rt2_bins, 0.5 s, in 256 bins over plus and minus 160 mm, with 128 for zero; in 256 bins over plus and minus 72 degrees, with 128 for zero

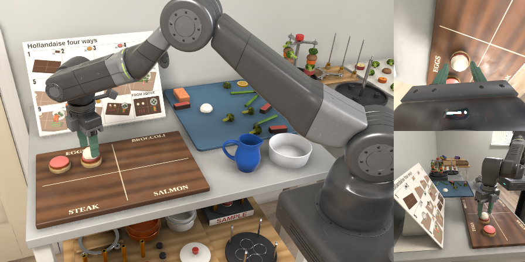R 512 531 71, 0 0 -100, -92 -38 0, 53. Base. Camera -384 551 696, 78 -30 -55, -34 -94 3

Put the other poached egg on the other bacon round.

0 157 60 148 128 128 128 133 128 128 128
